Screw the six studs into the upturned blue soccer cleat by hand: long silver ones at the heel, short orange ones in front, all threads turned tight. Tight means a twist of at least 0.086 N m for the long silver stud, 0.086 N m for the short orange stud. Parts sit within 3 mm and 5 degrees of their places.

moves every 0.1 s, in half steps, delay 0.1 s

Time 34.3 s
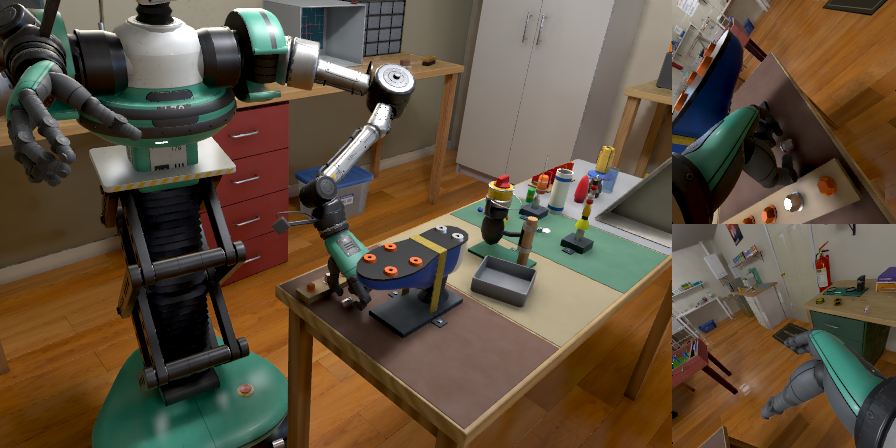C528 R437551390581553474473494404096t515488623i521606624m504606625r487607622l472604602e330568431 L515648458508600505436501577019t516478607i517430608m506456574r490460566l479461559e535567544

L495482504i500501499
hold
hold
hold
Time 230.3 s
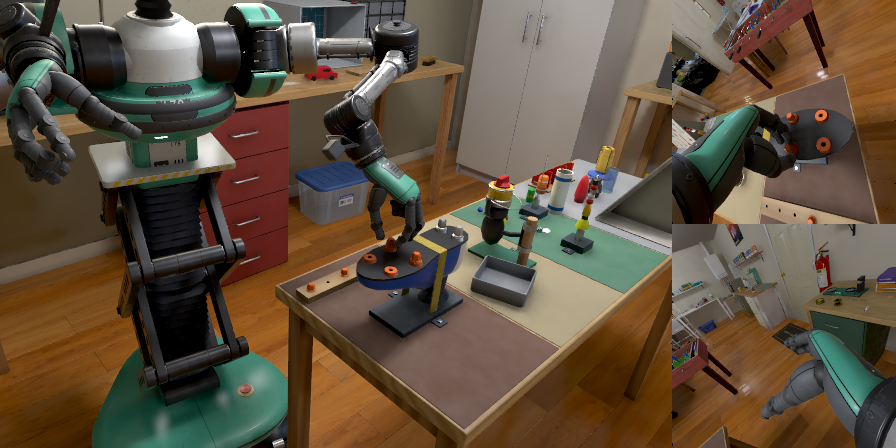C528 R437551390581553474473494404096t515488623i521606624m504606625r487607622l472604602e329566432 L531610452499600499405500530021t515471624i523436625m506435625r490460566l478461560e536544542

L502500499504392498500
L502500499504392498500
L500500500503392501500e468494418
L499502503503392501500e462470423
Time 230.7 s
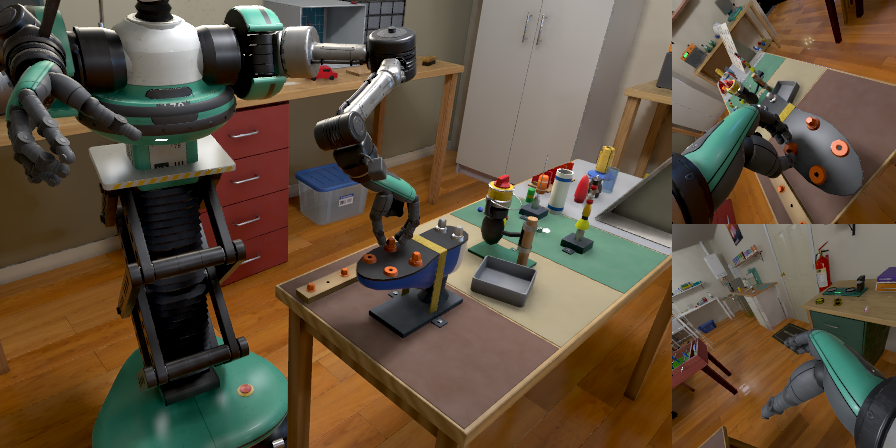C528 R437551389581553474473494404096t515488623i521606624m504606625r487607622l472604602e329567431 L532610452500600499411499455021t515471624i523436625m506435625r490460566l478461560e532545523

L501498502502392499500e460462433
L500498500502418499500e470478454
L502498499500460500500
hold
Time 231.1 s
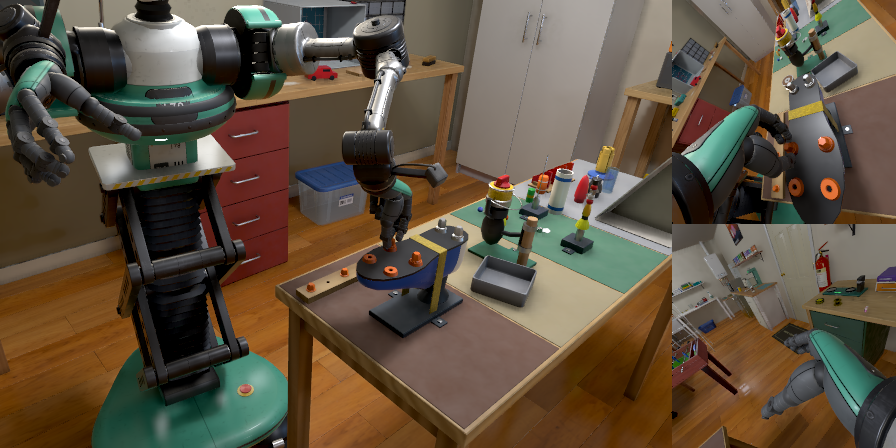C528 R437551389581553474473494404096t515488623i521606624m504606625r487607622l472604602e329567431 L531610452500600500457500410021t515471624i523436625m506435625r490460566l478461560e525539509

hold
Lt500501500i500499500
L499500498500502500500t500496500i500503500m500504500
L499500498500504500500
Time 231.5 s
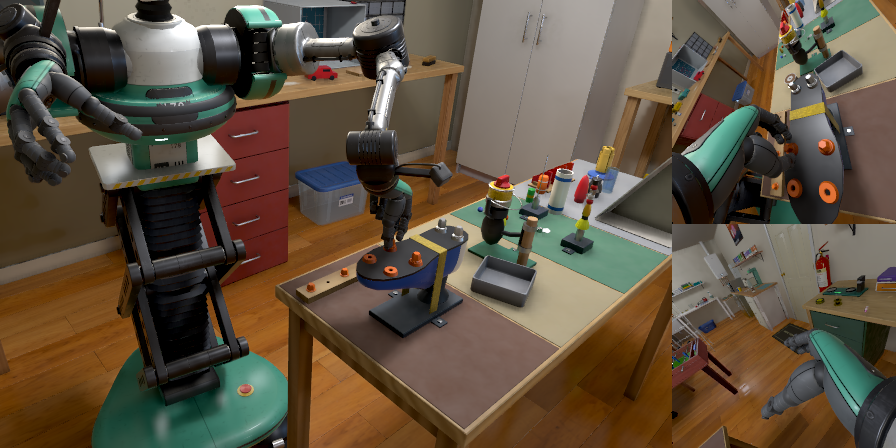C528 R437551390581553474473494404096t515488623i521606624m504606625r487607622l472604602e329567431 L532610452500600500457500410020t515471624i523436625m506436625r490460566l478461560e525539509

L500500500500508500500m500504500
L501498502500512500500t500497500i500503500m500504500
L498498501500528500500t500497500i500503500m500504500
L498498501500548500500i500503500m500504500
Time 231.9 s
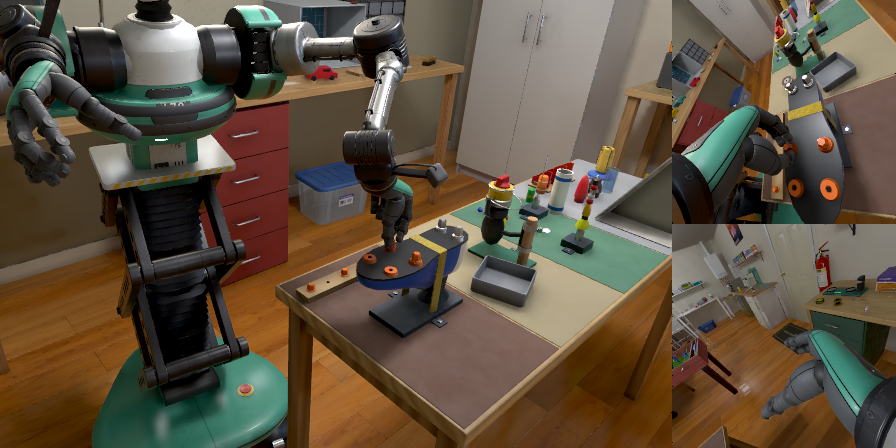C528 R437551389581553474473494404096t515488623i521606624m504606625r487607622l472604602e329567431 L532610452500600500448500415011t515467624i524440625m506441625r490460566l478461560e525539510

L498500501500574500500t500501500m500499500e514476535
L498500501500596500500t500496499m500502499l500500499
L499500503500608500500t500489497i499503499m500504498r500500498l501500497
L499500503501610502500t501484495i499506498m500508497r500500497e528486580
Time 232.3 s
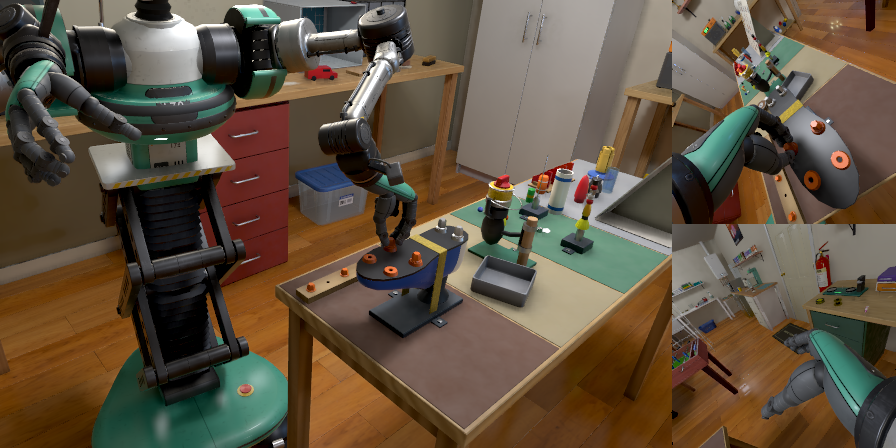C528 R436551390581553474473494404096t515488623i521606624m504606625r487607622l472604602e329566431 L531610452500600500407500463008t516465624i523442625m506442625r490460565l478461559e529535520

L498500501499608503500l501499497
L498500501498608501500t501485495i499507498m499508497r500500497l501499497e531520605
L498500501498610501500r500500497
L498500501498610501500l500500498e519544612
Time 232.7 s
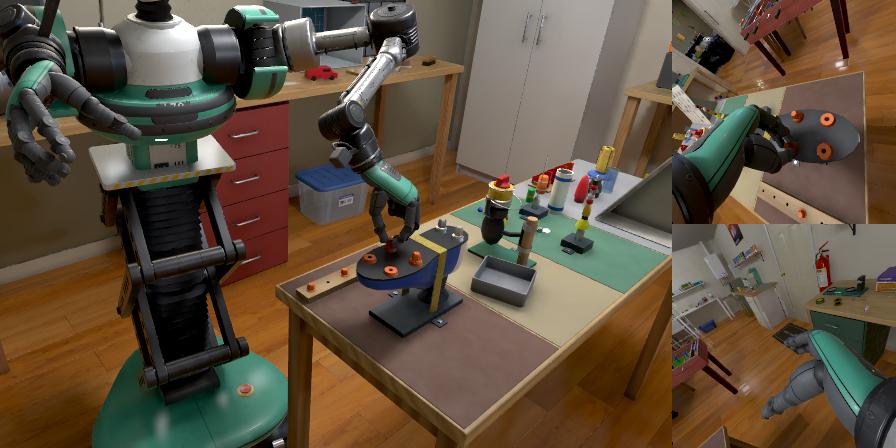C528 R437551390581553474473494404096t515488623i521606624m504606625r487607622l472604602e329567431 L531610452499600500408499539005t516463624i523443625m505443625r490460561l479460555e535537540

L499500503500608500500t500485495r500500497l500500498
L499500503500608500500
L499500503498600501500i499507497m500509496r500499497l500499498
L499500503499590503500
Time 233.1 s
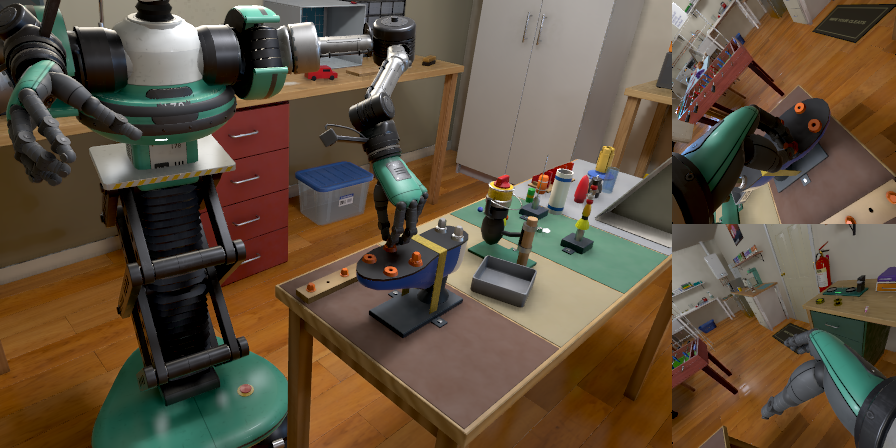C528 R437551390581553474473494404096t515488623i521606624m504606625r487607622l472604602e329567431 L531610453500600501461499592005t517462624i524443625m505443625r491460558l479460553e536544557

L498502501499584503500
L500500500498582501500r499499499l500499499
L498500501498582501500
L498500501500588500500e504524471
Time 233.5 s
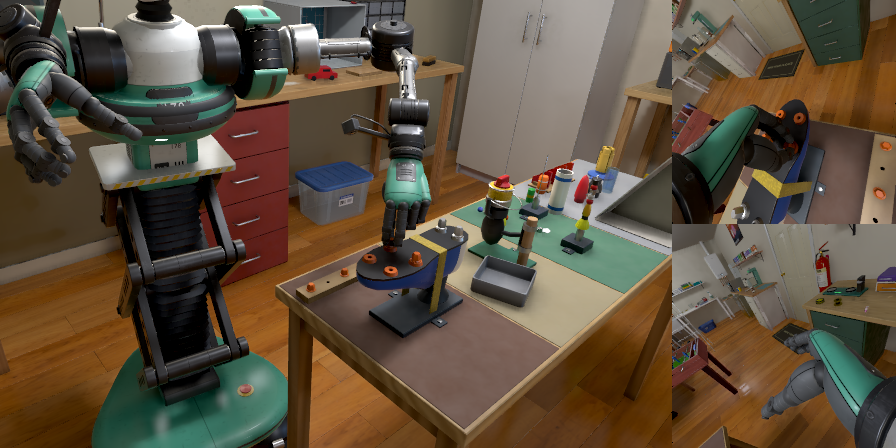C528 R437551390581553474473494404096t515488623i521606624m504606625r487607622l472604602e329567431 L532610453500600500519500598004t517462624i524443624m505443625r490459557l478459552e536546558

L498500501500594500500r500498499
L498500501498602501500
L498500501498608501500
L497500499500610500500
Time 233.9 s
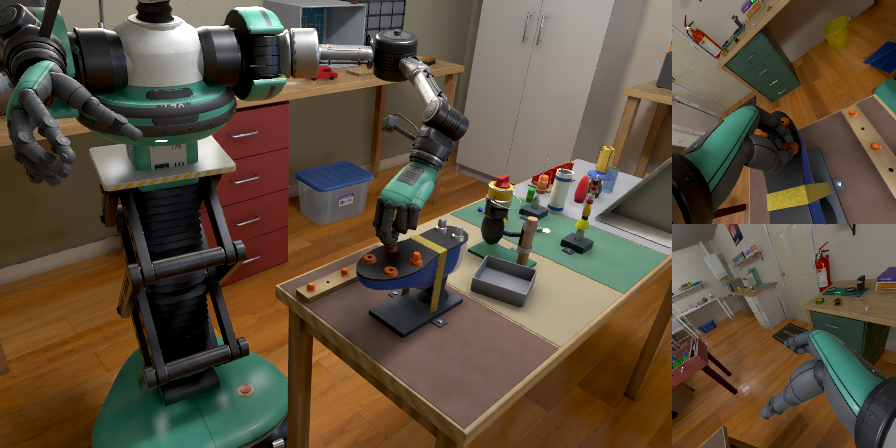C528 R437551389581553474473494404096t515488623i521606624m504606625r487607622l472604602e329567431 L532610453500600500572500569004t517462624i524443624m505443625r490457556l478459551e537550550

L497500499500610500500
L497500499500610500500e478506391
L498500501500610500500e470494393
L498500501502588499500
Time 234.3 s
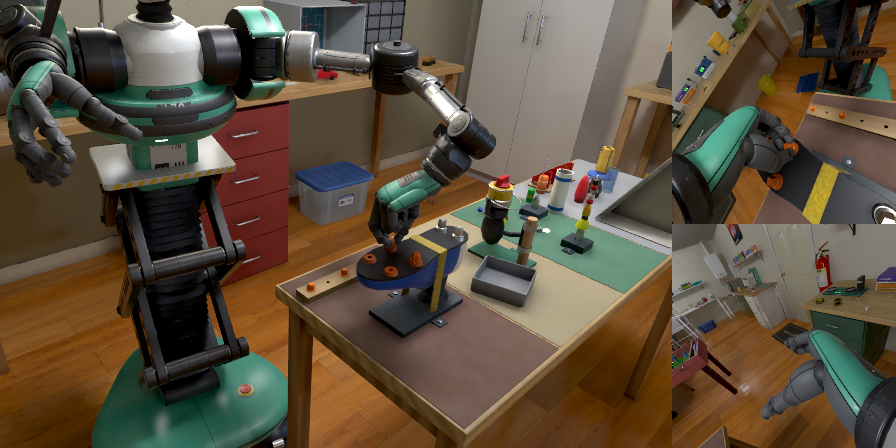C528 R437551389581553474473494404096t515488623i521606624m504606625r487607622l472604602e329567431 L532610453499600499599501488004t517463624i524444624m505444625r490457556l478459551e533551524

L498498501501546497500
hold
hold
hold
